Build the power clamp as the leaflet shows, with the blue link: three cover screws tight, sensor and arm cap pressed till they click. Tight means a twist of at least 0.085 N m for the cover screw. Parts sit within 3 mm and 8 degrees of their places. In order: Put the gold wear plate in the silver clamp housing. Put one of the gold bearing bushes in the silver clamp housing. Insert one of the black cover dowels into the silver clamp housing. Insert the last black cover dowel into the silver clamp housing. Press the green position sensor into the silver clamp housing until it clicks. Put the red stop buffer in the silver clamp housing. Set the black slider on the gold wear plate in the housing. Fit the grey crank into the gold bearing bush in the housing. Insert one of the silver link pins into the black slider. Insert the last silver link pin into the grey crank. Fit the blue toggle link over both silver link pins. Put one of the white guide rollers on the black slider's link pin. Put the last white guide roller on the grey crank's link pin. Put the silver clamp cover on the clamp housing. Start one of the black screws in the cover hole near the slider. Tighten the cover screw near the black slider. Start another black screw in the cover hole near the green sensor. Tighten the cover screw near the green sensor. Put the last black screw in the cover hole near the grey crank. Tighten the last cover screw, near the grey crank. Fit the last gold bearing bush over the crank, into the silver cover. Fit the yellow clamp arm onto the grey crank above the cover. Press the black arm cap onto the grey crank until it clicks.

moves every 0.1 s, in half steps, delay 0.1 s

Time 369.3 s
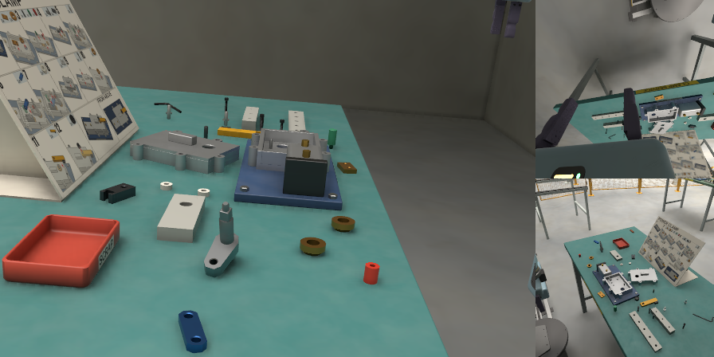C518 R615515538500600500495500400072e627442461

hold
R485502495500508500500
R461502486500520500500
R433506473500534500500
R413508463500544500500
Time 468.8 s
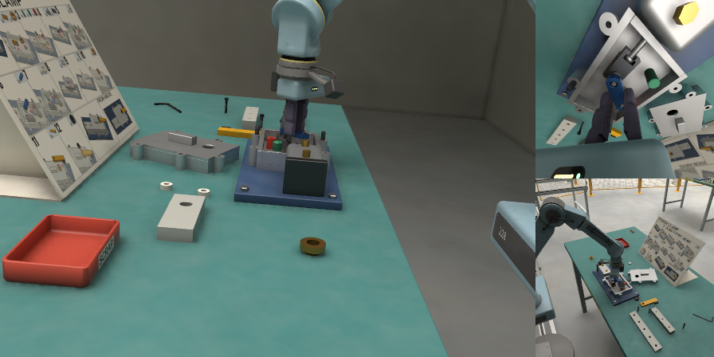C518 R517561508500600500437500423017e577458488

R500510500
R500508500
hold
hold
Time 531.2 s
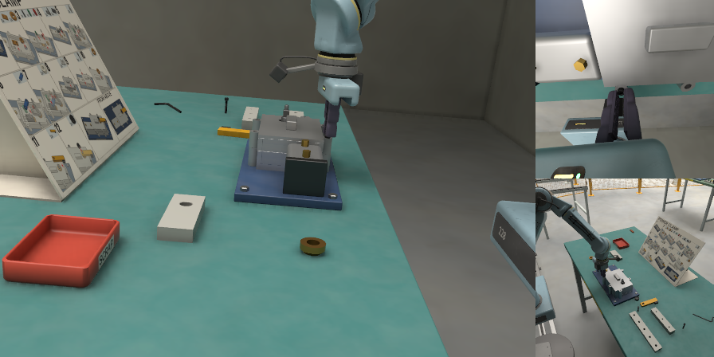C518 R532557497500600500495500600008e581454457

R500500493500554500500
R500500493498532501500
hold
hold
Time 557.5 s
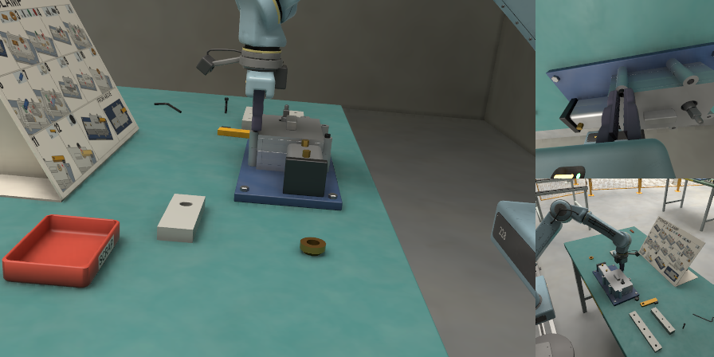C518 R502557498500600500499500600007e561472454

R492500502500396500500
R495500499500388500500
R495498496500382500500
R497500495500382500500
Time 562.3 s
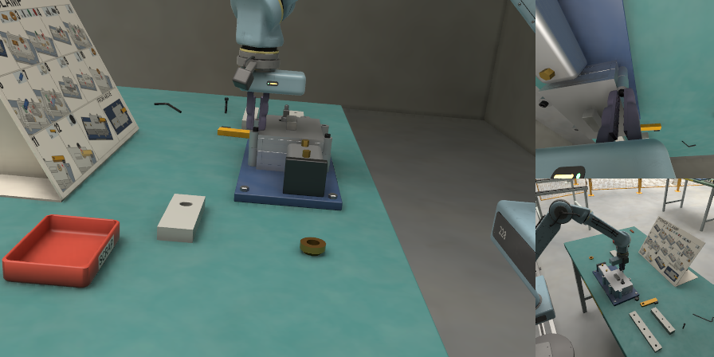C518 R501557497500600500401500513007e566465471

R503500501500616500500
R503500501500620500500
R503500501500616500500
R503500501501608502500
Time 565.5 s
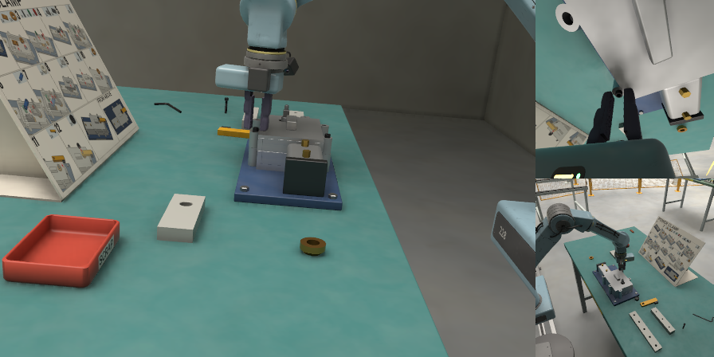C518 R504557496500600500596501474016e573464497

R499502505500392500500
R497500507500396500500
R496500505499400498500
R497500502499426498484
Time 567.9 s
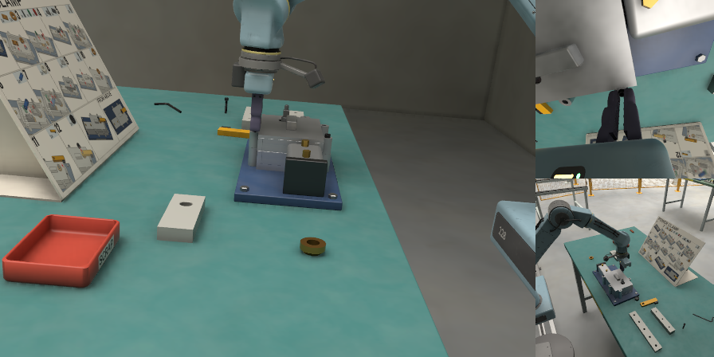C518 R501557496499600500495500400007e570463485

R504500502499530498500
R504500502500542500500
R504500502502548499500
R503500501501550497500
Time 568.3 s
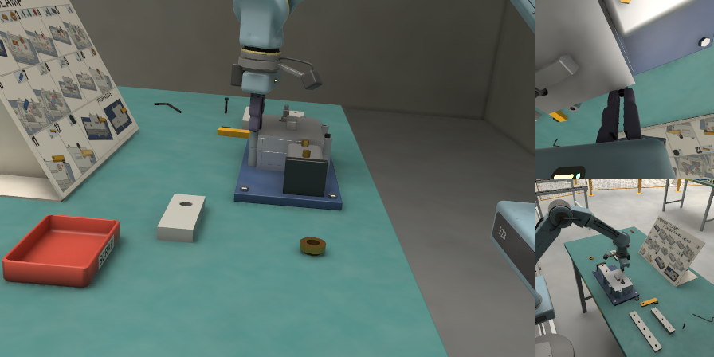C518 R501557496498600500472500404007e569463483

R503500501499550498500
R503500501499550498500
R505500501499550498500
R505500501499550498500
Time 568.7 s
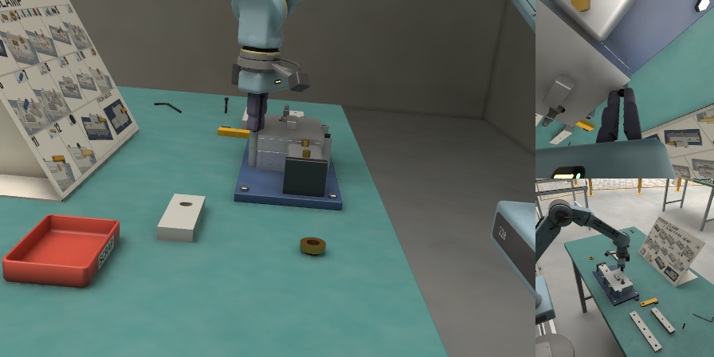C518 R501557496499600500439499421007e568464480

R504500500499550498500
R504500500499552498500
R504500500499550498500
R504500500499550498500
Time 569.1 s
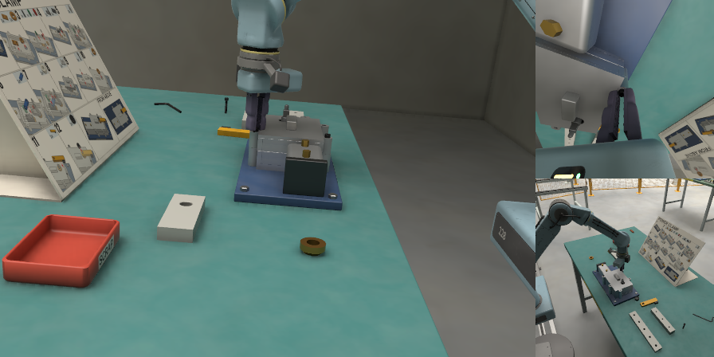C518 R501557496499600500414499448007e568464477

R504500500499552498500
R504500500500552500500
R504500500500550500500
R504500500499550498500
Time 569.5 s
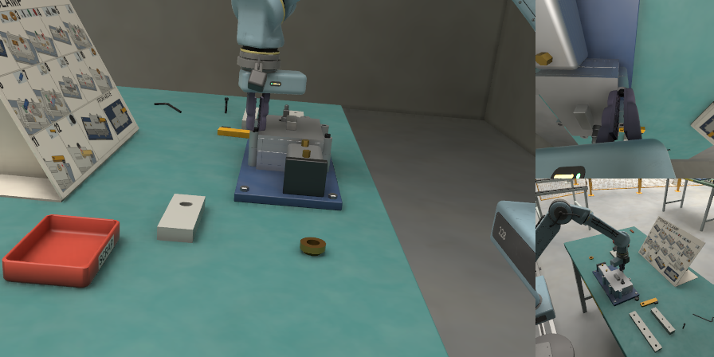C518 R501557497498600500401499484007e567465473

R503500498499550498500
R503500498499550498500
R503500498499550498500
R503500498499550498500
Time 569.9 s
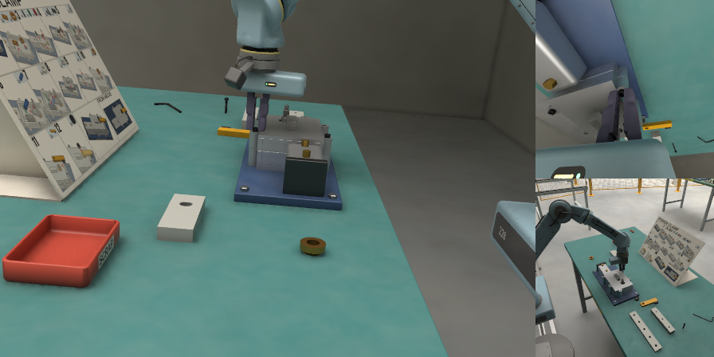C518 R501557497499600500401499516007e566466469

R503500498500550500500
R503500498500550500500
R503500498500550500500
R503500498498550501500
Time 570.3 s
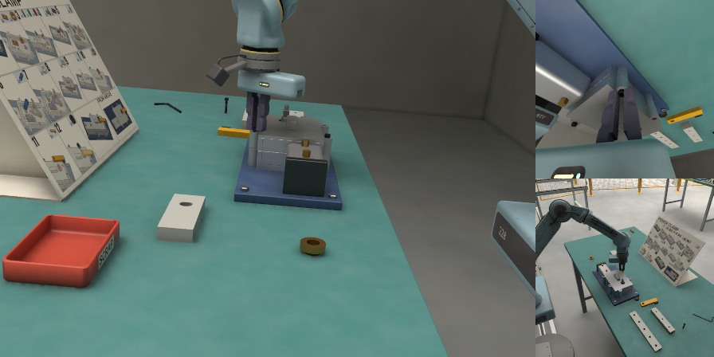C518 R501557498499600501416499555007e565467465

R502500496498548501500
R500500500500484500500
hold
hold
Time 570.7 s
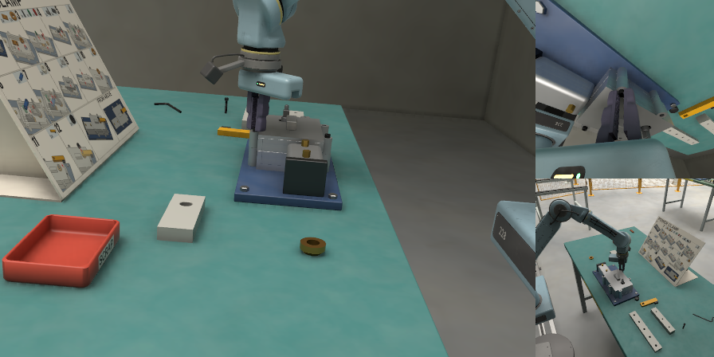C518 R501557498499600501424499565008e564468464

hold
hold
R496500498499468498515
R492500498499434498508
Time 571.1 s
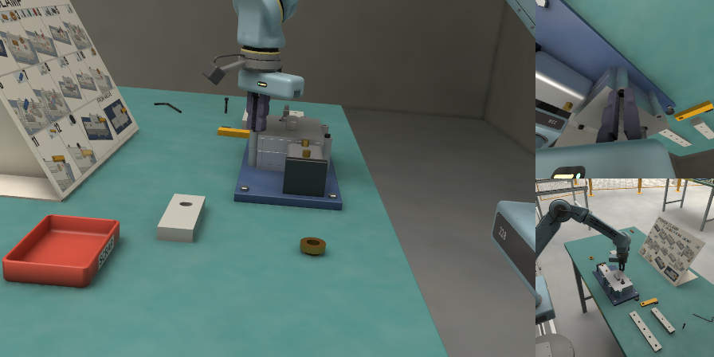C518 R501557498499600500419499558007e564467464

R492500495499412498500
R496498493500398500500
R500498493500394500500
R503500493500394500500
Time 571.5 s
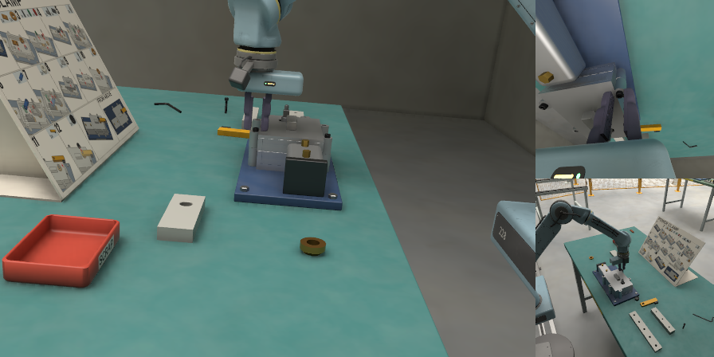C518 R500557496500600500400499493016e565466471

R503500493500392500500
R504498495500392500500
R505500497500394500500
R505500497500396500500
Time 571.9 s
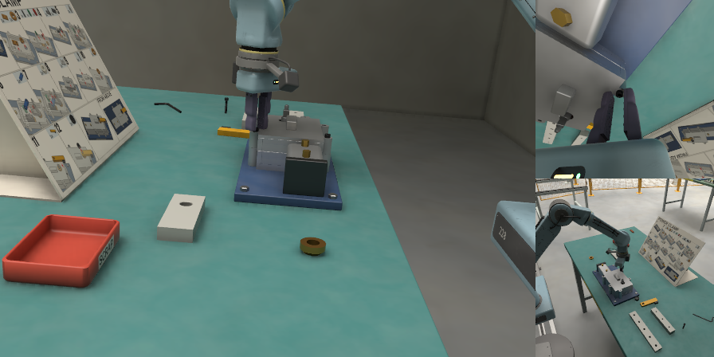C518 R501557495500600500436500423016e568464478

R505500497500406500500
R506500499500424500484
R504500502500456500500
R500500504500490500500
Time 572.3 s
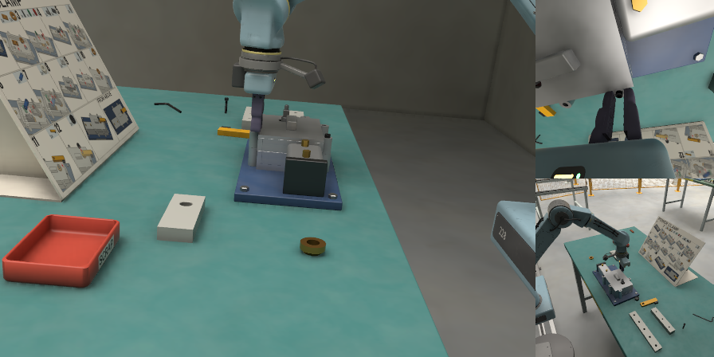C518 R502557495500600500494500400011e569463484

R498500501500520500500
R499500505500542500500
R497500507500558500500
R497500507500570500500
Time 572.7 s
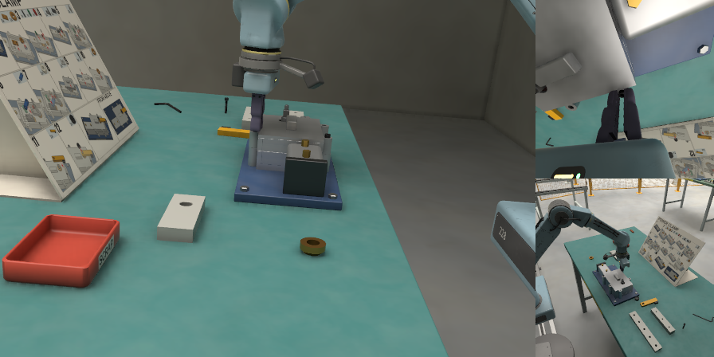C518 R502557496500600500477500403008e569463483

R499500505500574500500
R499500505502576499500
R501500506502576499500
R501500506500574500500
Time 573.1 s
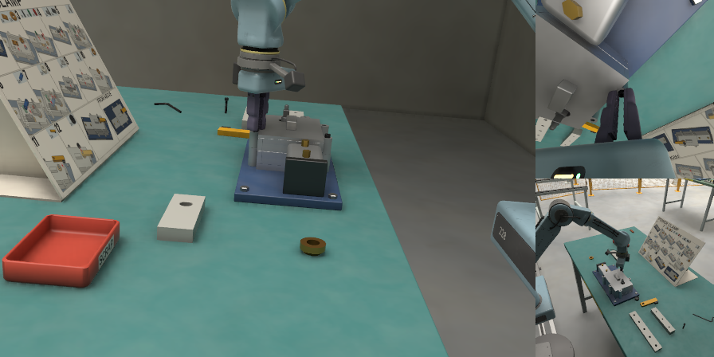C518 R501557496500600500430500428008e568464479

R503500505502574499500
R504500507502574499500
R504500507500574500500
R504500507500574500500
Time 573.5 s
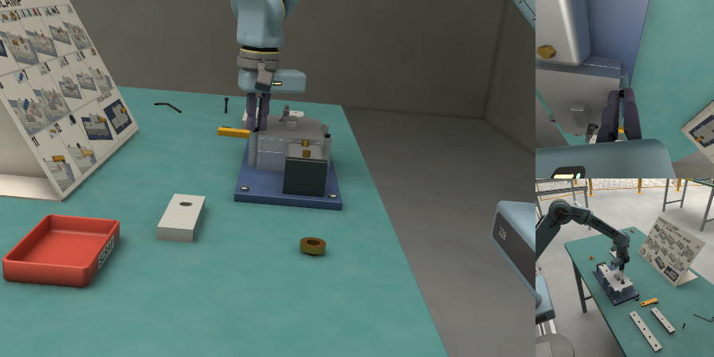C518 R501557496499600500403499474008e567465474

R505500504502576499500
R507500503501574497500
R507500503499566498500
R508500502499556498500
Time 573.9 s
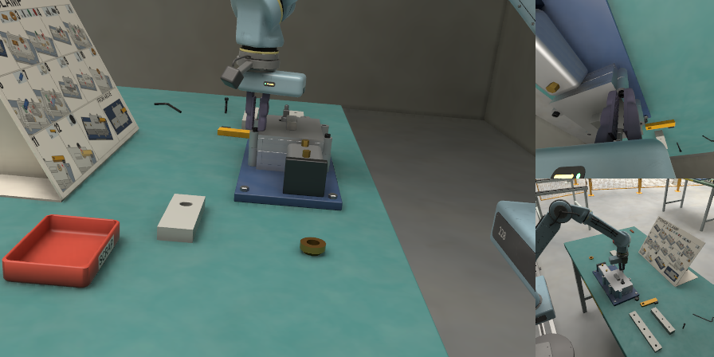C518 R501557497499600500404499527008e566466468

R508500502501532497500
R507500500
hold
R507500500500502500500
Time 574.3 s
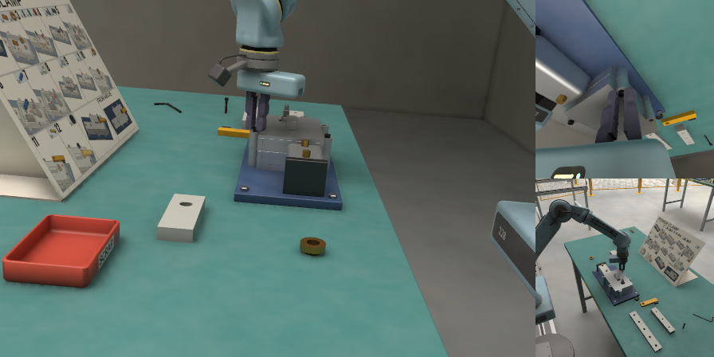C518 R501557497499600500411499545008e565467466

hold
hold
R500500500500500500500
hold
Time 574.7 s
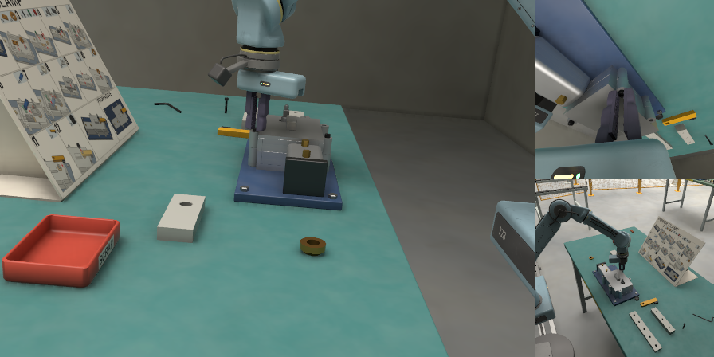C518 R501557497499600500411499545008e565467466

hold
hold
R502500499500500500514
R502500499500500500505
hold
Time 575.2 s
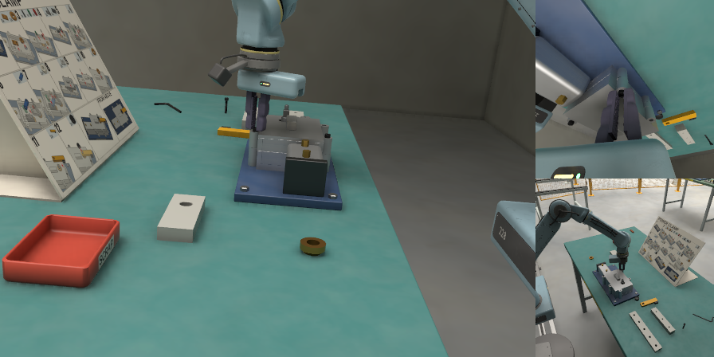C518 R501557497499600500411499545009e565467466

hold
R503498501
R501480509501498497500
R500458523502492496500
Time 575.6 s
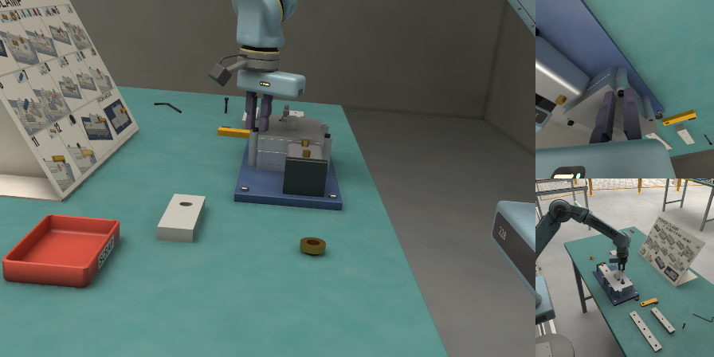C518 R501557497498600500411498545013e565467466

R494452560509480495500
R487464596515468494504
R483478620518462494500
R483484624519458496500
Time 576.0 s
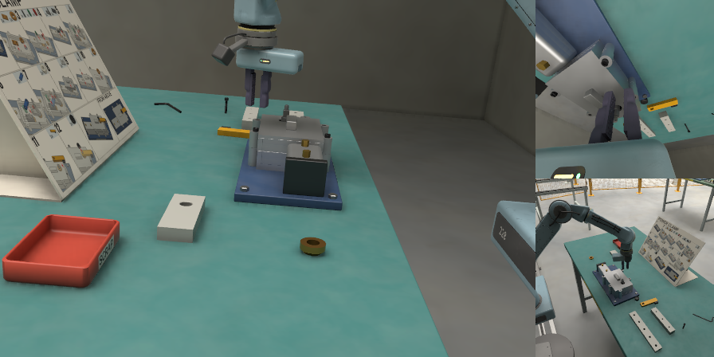C518 R499549509502600507405499532017e565467471

R481490625521458497500
R480496626522458498500
R481500625521458499500
R480502626520458502500
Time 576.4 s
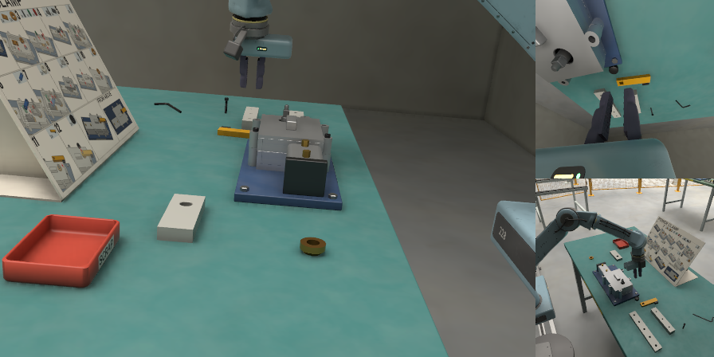C518 R496546536500598522400500501017e561473484

R478506624519458505500
R477508623520458507500
R477510623520456509500
R476514621520458509500
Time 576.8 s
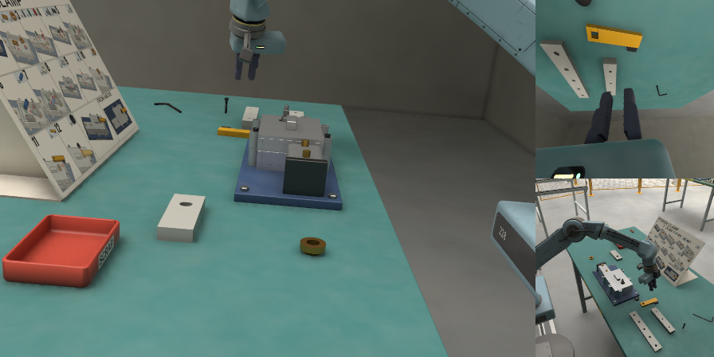C518 R491547564489593534405500469017e559479499

R476520624518458510500
R475528619516458511500
R478534611515460514500
R479542598513466513500
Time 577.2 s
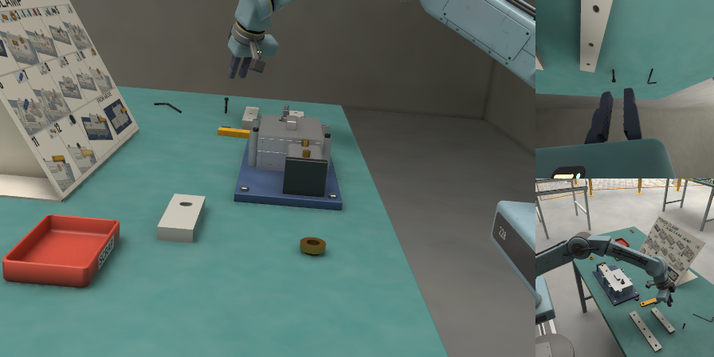C518 R486551590472587540419501441017e561490518

R485544569509476511500
R492544542507486508500
R495528515503494505500
R495512503
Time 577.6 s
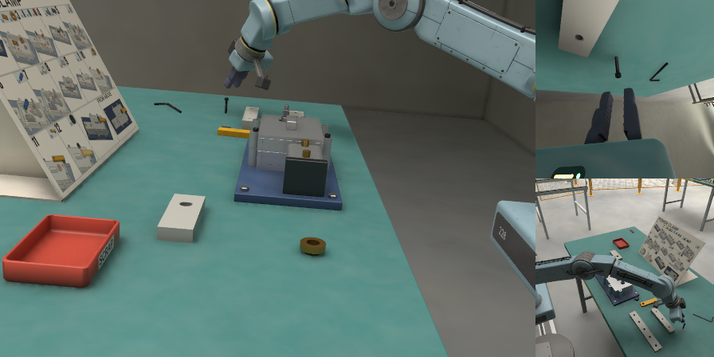C518 R484560606459582539432501427017e564504532

hold
R500500500500500500500
R499502498
R497506502
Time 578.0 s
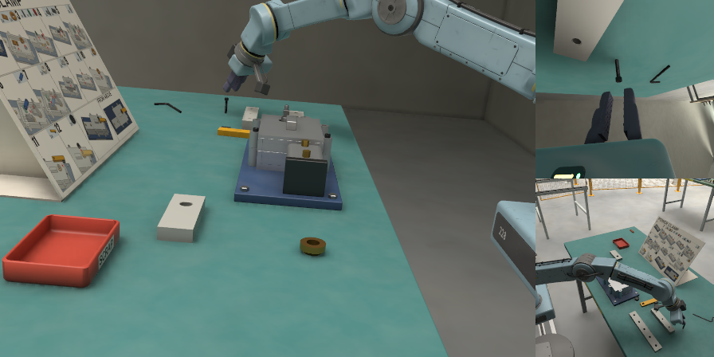C518 R483561606457582539432500426017e564505532

R493514504
R491520508
R490522511
R492520510
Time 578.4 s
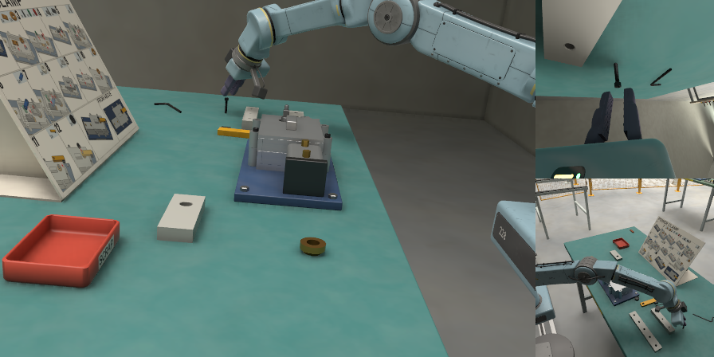C518 R482564607457582539432500426017e563509533

R493516509
R496508505
hold
hold
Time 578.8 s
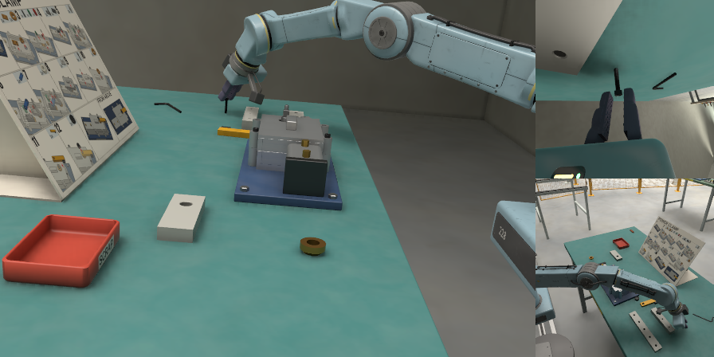C518 R480567609458582539432500426017e562516535

R500500500500500500483
hold
hold
hold
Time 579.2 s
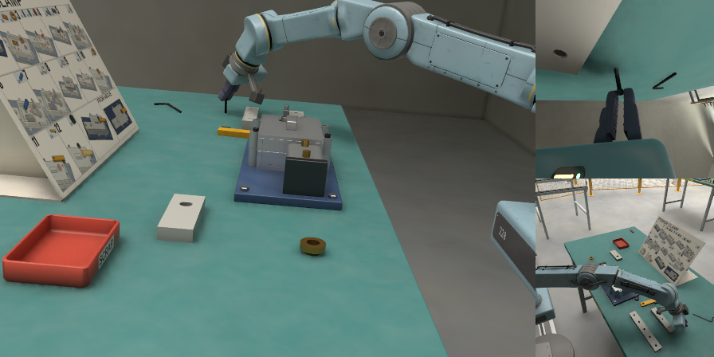C518 R481567609458582539432500426009e562516535

hold
hold
hold
hold
R501476497
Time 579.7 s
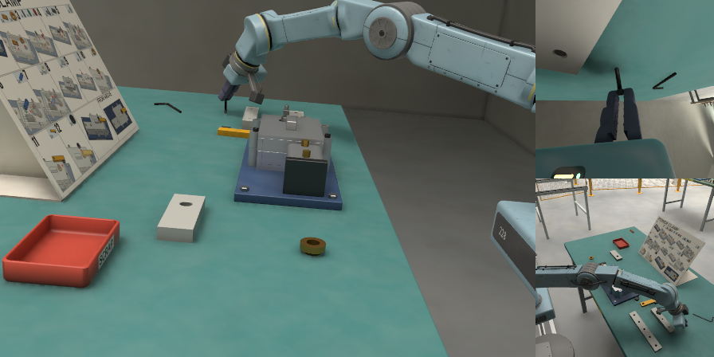C518 R481567609458582539432500426009e562516535

R503450493500498500500
R511440479500492500500
R521448464500488500500
R525450452500486500500
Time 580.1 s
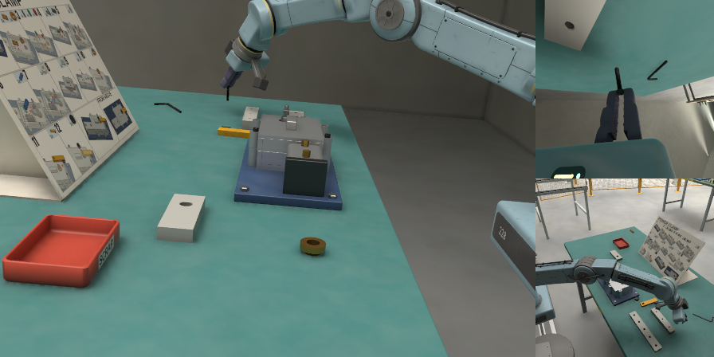C518 R482558606456581538435500424009e564508533

R531454439499480498500
R537460429499476498500
R545464420500474500500
R547468411498472501500
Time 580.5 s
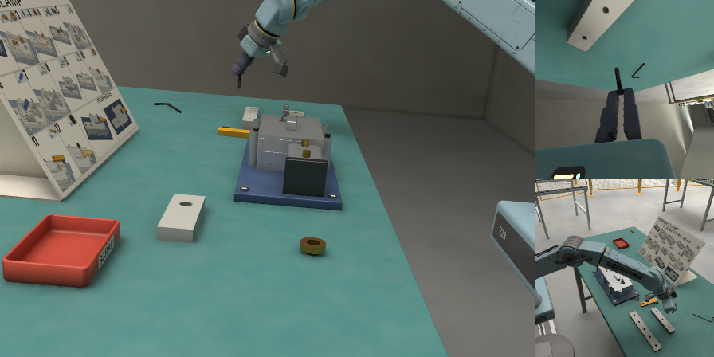C518 R490548592451581531448501415009e573485528

R548474409497470499500
R550478408499470498500
R552482407499468498500
R552484407499468498500
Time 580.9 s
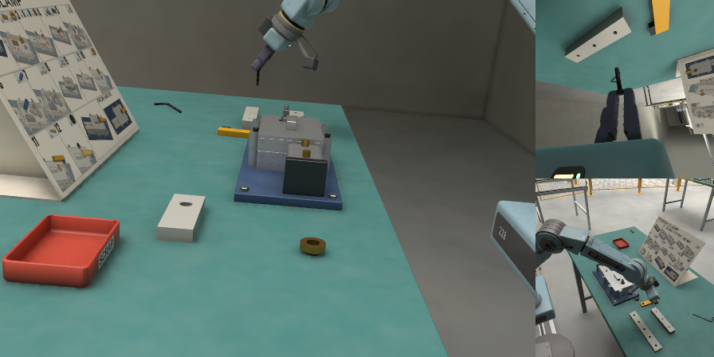C518 R500543572446582520467501405009e587467524

R550490408497470499500
R551494405498470501500
R552498407500468500500
R552502407499468498500
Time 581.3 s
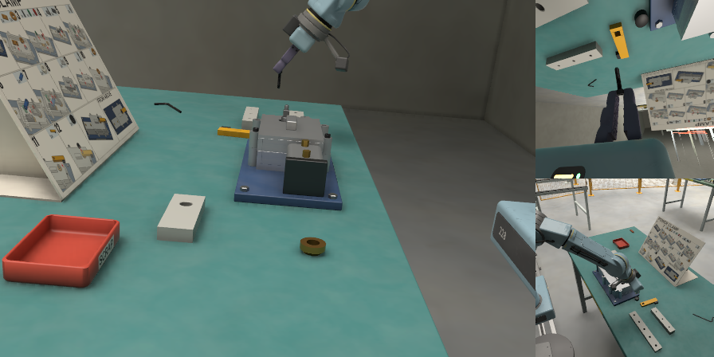C518 R511541551443582507490501401009e601457521

R548510413497470499500
R545516422497474499500
R532522444498480501500
R519526465500488500500
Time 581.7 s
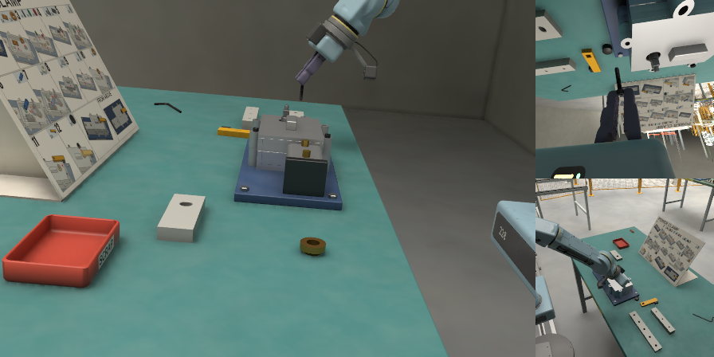C518 R521543533443582495511501401009e612452520

R508520486
hold
hold
R500500500
R500500500498498501500
